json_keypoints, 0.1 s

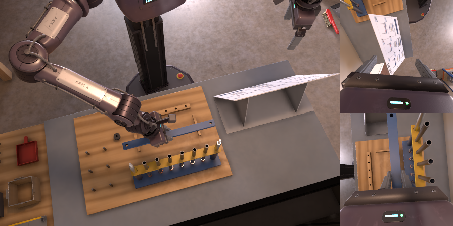R 517 -170 223, 8 41 -91, 98 -20 0, 26. L 464 298 475, 0 0 -100, -86 50 0, 110. Base. Camera 831 -284 1216, -36 15 -92, 45 89 -3
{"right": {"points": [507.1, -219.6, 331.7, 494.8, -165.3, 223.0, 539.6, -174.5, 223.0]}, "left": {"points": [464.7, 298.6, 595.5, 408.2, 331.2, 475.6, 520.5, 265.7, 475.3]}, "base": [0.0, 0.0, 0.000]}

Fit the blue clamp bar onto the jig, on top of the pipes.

{"right": {"points": [536.9, -224.8, 371.0, 537.0, -173.1, 262.2, 557.0, -177.2, 262.2]}, "left": {"points": [464.7, 298.8, 594.7, 408.1, 331.3, 474.9, 520.4, 265.8, 474.6]}, "base": [-0.1, 0.0, 0.000]}
